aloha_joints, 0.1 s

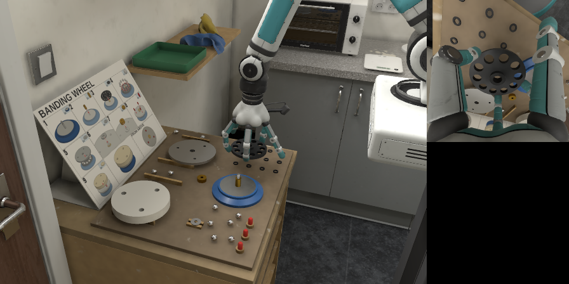R joints 4 36 124 0 20 -67, 474 -28 936, 0 0 -100, 46 89 0, 101, tips 0 -59 147, 99 -32 141, 34 47 147, -34 47 147, -97 -32 142. Torso joints 823. Base. Camera 231 990 1562, 28 -81 -51, -94 -34 2
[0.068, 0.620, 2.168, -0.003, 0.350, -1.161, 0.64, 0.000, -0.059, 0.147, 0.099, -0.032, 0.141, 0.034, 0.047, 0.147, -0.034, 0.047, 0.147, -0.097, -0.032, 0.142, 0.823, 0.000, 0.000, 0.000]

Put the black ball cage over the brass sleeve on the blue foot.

[-0.034, 0.593, 2.183, -0.006, 0.363, -1.100, 0.54, 0.000, -0.030, 0.141, 0.099, -0.033, 0.140, 0.018, 0.024, 0.142, -0.017, 0.024, 0.142, -0.093, -0.030, 0.143, 0.823, 0.000, 0.000, 0.000]
